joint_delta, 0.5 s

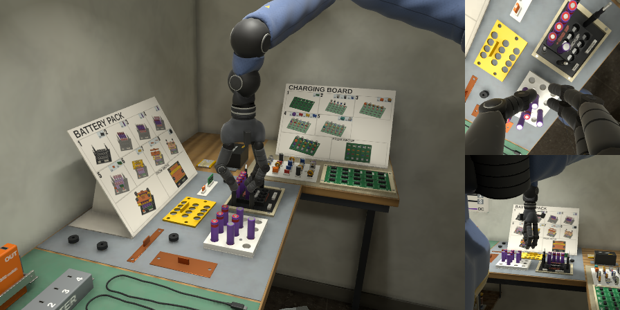R joints 114 39 -123 116 -67 9 -46, 684 -217 918, 0 -1 -100, -87 -49 1, 19, tips 0 -22 177, 15 20 178, -15 20 178. Torso joints 664. Base. Camera 459 615 1320, 27 -90 -35, -96 -30 1

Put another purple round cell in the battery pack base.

R481458522507508486560499t500500500i500500500m500500500
